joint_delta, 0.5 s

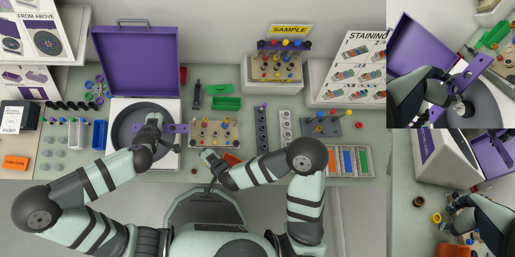R joints 127 -2 56 134 43 31 -1, 349 32 50, 2 -4 -100, 79 61 0, 29, tips 12 18 105, 20 61 105, 5 60 105, -8 34 55. L joints 158 40 42 134 56 0 -6, 438 203 202, -1 -1 -100, -100 -2 1, 27, tips 12 -18 104, 19 -58 105, 5 -58 105, -8 -36 46. Torso joints 666. Base. Camera 228 81 1036, 25 1 -97, 4 -100 0

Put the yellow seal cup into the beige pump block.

R496494496497502505507499t500500500i500500500m500500500r500500500 L500500500500500499500485t501483496i499508498m500509497r500500500
